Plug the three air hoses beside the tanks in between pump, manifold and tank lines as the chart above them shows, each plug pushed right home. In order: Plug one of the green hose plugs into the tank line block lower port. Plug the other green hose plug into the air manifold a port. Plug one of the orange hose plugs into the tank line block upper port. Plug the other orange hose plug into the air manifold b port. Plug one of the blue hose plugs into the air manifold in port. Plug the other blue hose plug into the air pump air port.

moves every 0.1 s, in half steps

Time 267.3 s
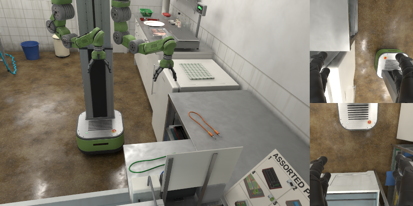C533 R417673615500600500598500519126t518426647i518574647m482574647r482426647e358638657 L533673602500600500402500481126t518574647i518426647m482426647r482574647e480637651

R499500502 L499498502
B502500500
B506501500
B511502500
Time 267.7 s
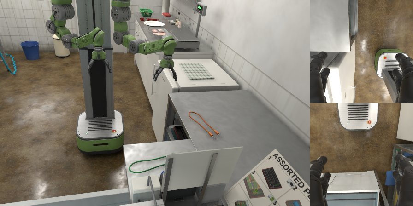C533 R417673615500600500598500519126t518426647i518574647m482574647r482426647e359638656 L533673601500600500402500481126t518574647i518426647m482426647r482574647e480637650

R497500497 B517504500
L499500496 B523505500
B529506501
B534507501
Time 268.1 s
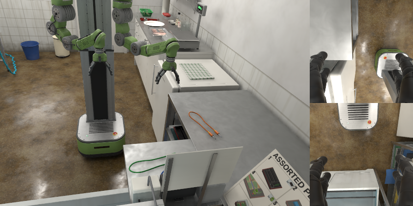C533 R421673606500600500598500519126t518426647i518574647m482574647r482426647e362638647 L537673592500600500402500481126t518574647i518426647m482426647r482574647e484636641

B539508500
B543508500
B547509501
B551510501
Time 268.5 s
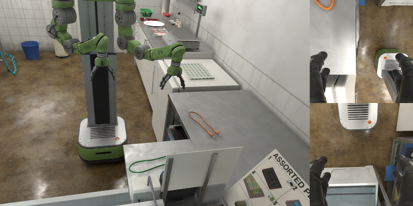C533 R429673586500600500598500519126t518426647i518574647m482574647r482426647e369638630 L545673573500600500402500481126t518574647i518426647m482426647r482574647e491636624

B554511500
B557512500
B559512501
B560512501
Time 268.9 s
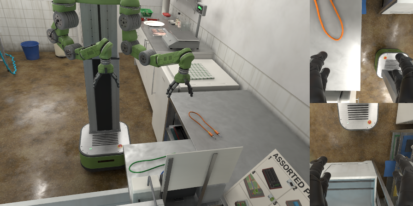C533 R439673562500600500598500519126t518426647i518574647m482574647r482426647e379638607 L556673549500600500402500481126t518574647i518426647m482426647r482574647e501636601

B561512501
R497498503 B562512501
B562512501
B562512500
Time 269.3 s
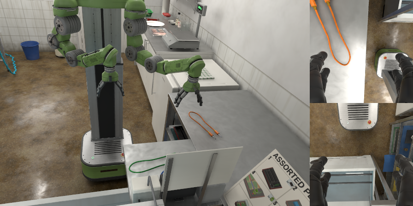C533 R449673537500600500598500519126t518426647i518574647m482574647r482426647e389638582 L566673524500600500402500480126t518574647i518426647m482426647r482574647e511636577

B561512500
B558512501
L497498503 B555512501
B553511500
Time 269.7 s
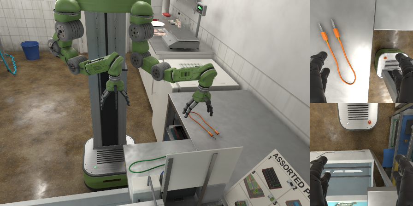C533 R460673513500600500598500519126t518426647i518574647m482574647r482426647e399638558 L576674501500600500402500480126t518574647i518426647m482426647r482574647e521636553

B550510500
B546509501
B542508501
B538507500
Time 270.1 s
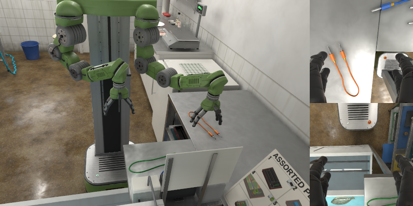C533 R467673495500600500598500520126t518426647i518574647m482574647r482426647e407638539 L584674483500600500402500480126t518574647i518426647m482426647r482574647e529636534

B532507500
B527506500
B522504501
B516503501
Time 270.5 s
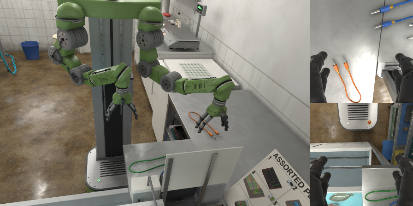C533 R472673485500600500598500520126t518426647i518574647m482574647r482426647e412638527 L588674473500600500402500480126t518574647i518426647m482426647r482574647e534636523

B510502500
hold
hold
hold
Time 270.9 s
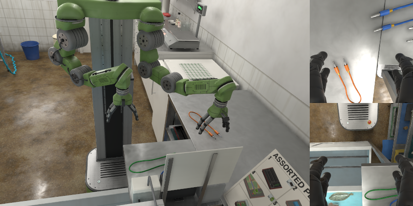C533 R472673484500600500598500520126t518426647i518574647m482574647r482426647e413638525 L589673471500600500402500480126t518574647i518426647m482426647r482574647e535636520

hold
hold
hold
R517500487 L478500487500514500500t500495500i500505500m500505500r500495500
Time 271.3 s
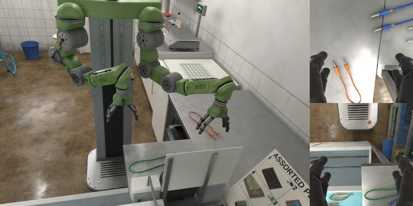C533 R473673483500600500598500520126t518426647i518574647m482574647r482426647e413638525 L588674471500600500402500481126t518574647i518426647m482426647r482574647e535637520

R535498476 L452500475500528500500t500489500i500511500m500511500r500489500
R551498466 L435500463500542500500t500489500i500512500m500512500r500488500
R554498459 L425502457500554500500t500491500i500511500m500511500r500489500
R524498459499506498500 L422502454500562500500t500493500i500511500m500511500r500489500
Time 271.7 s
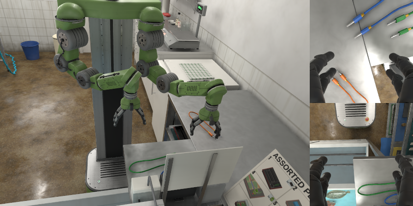C533 R483674475499600501598501519126t518426647i518574647m482574647r482426647e423638517 L574674463500600500401500516103t518560647i518441647m482441647r482559647e529637519

R485498458499514498500 L424502454500566500500t500495500i500511500m500511500r500489500
R453498448498522499500 L423502456500568500500t500495500i500511500m500511500r500489500
R438496436498526499500 L423502458499566502500t500494500i500511500m500511500r500489500
R431498431499528498500 L423506458499566502500t500492500i500511500m500511500r500489500
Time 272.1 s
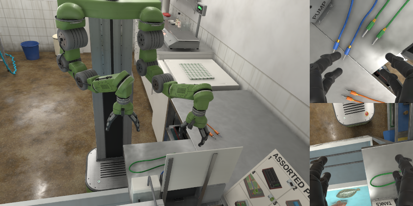C533 R473673463500600501600500503126t518426647i518574647m482574647r482426647e423638514 L558675453500600500421500562082t518553647i518454647m482454647r482546647e522637516

R427498432500530500500 L424512456500566500500t500491500i500512500m500512500r500488500e475496484
R424500437498530501500 L426518455500562500500t500491500i500512500m500512500r500488500e475498484
R419498442498530501500 L431520456498556501500t500491500i500512500m500512500r500488500e477504483
R417500449499530502500 L440520466498544501500t500492500i500505500m500505500r500495500e481508484
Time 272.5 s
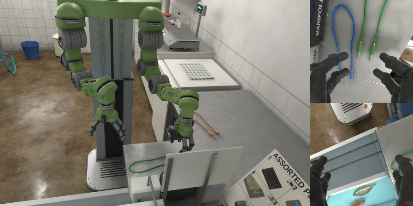C533 R457673449501600501598499480126t518426647i518574647m482574647r482426647e418638510 L543680443501600500456500590057t518541647i518468647m482468647r482532647e517636513

R413498452499530502500 L452516475498532501500t500490500i500506500m500506500r500494500e486506487
R410498457498530501500 L472508489499516502500t500488500
R409498461498528501500 L491502498t500495499i500509498m500509498r500491498
R407500468501528502500 L499500502500500500500t500484495i500526491m500526491r500474491
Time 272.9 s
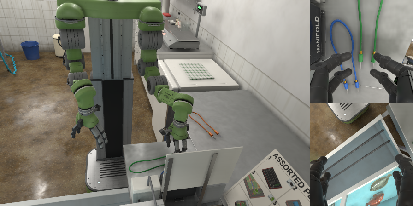C533 R437673440501600500591499459126t518426647i518574647m482574647r482426647e414638508 L538681440500600500465500594038t518530646i518476646m482476646r482524646e515637511

R406498473501530502500 Lt500498500i500501500m500501500r500499500
R405498477499530502500 Lt500500501i500492502m500492502r500508502
R402498482499530502500
R402500488498530501500
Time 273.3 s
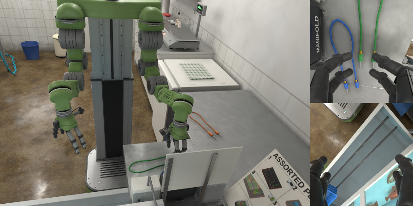C533 R419673435501600501581500442126t518426647i518574647m482574647r482426647e408638506 L538682440500600500465500594036t518527646i518475646m482475646r482525646e514637511

R401498495498530501500
R401498501501528502500
R404498504501528502500
R423500505501524502500
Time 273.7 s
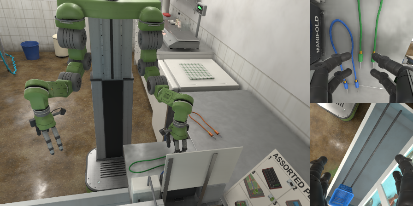C533 R396673434501600500565499424126t518426647i518574647m482574647r482426647e403638506 L538681440500600500465500594038t518527646i518473646m482473646r482527646e515637511

R446500506501516502500
R470498506501508502500
R491498504
L501498502
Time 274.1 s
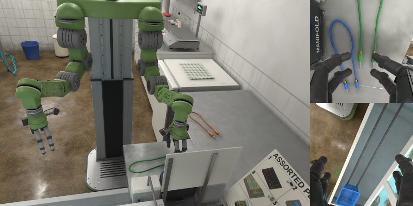C533 R390673435501600501561500421126t518426647i518574647m482574647r482426647e401638506 L538681440500600500465500594038t518527646i518473646m482473646r482527646e515637511

hold
hold
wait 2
R499498504 L499498504
hold
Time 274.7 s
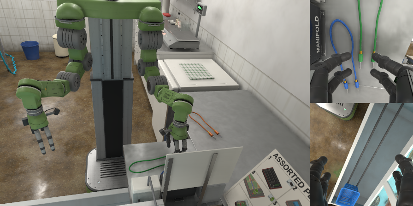C533 R391673435500600501561500421126t518426647i518574647m482574647r482426647e401638506 L538681440500600500465500594038t518527646i518473646m482473646r482527646e514637511

R501498502
hold
hold
L501510502t500496500i500504500m500504500r500496500
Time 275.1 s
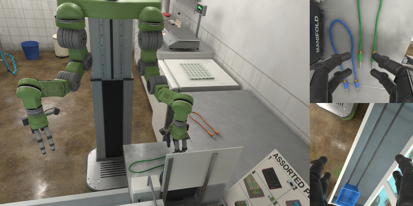C533 R391673435500600501561500421126t518426647i518574647m482574647r482426647e401638506 L538681440500600500465500594038t518527646i518473646m482473646r482527646e514637511

L501524502t500491498i500513497m500513497r500487497
L502536499t500499500i500501500m500501500r500499500
L502544499t500494499i500508498m500508498r500492498
L502552501t500501501i500497501m500497501r500503501
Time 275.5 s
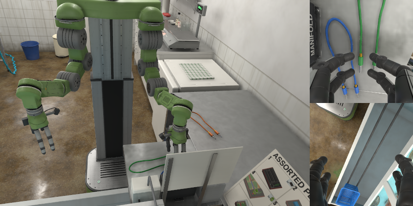C533 R391673435500600501561500421126t518426647i518574647m482574647r482426647e401638506 L539689440500600500465500594027t518522646i518479645m482479645r482521645e514641511

L501554502t500501501i500498501m500498501r500502501
L501548502498500501500
L500540500i500498501m500498501r500502501
L501532502
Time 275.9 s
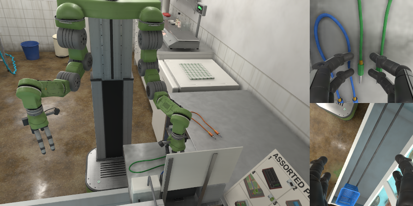C533 R391673435500600501561500421126t518426647i518574647m482574647r482426647e401638506 L539699440500600500465500594029t518523647i518478646m482478646r482522646e514646512

L499522502
L501512502
L499508504
Lm500499500
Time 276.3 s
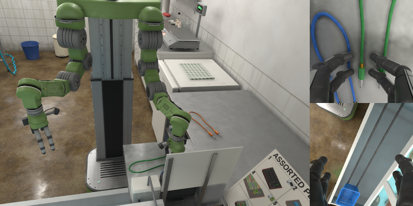C533 R391673435500600501561500421126t518426647i518574647m482574647r482426647e401638506 L539702439500600499465501594029t518523647i518478646m482478646r482523647e514648513

Li500499501
L499506504t500497500i500501501m500502500r500497500
L499502504t500495500i500503501m500504500r500495500
L499500504t500495500i500504501m500504500r500495500
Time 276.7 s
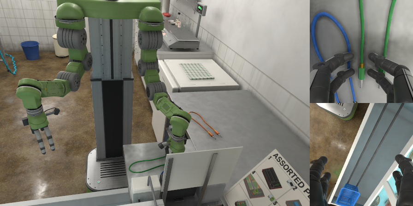C533 R391673435500600501561500421126t518426647i518574647m482574647r482426647e401638506 L539702439500600499465501594025t518519647i518478647m482480646r482520647e514648513

Lt500495500i500505500m500505500r500495500
Lt500495500i500506500m500504500r500495500
Lt500495500i500506500m500504500r500495500
Lt500495500i500506500m500505500r500495500
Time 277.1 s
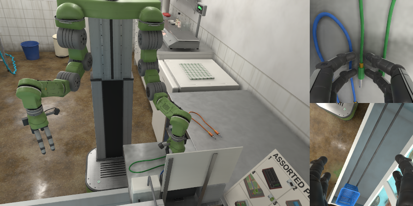C533 R391673435500600501561500421126t518426647i518574647m482574647r482426647e401638506 L539701439500600499465501594015t518513647i518482647m482485646r482514647e514648513

L499502504t500496500i500506499r500495500
Li500507499m500505500
Lt500497499i500506498m500505498r500494498
Lt500490496i500515494m500515494r500484493
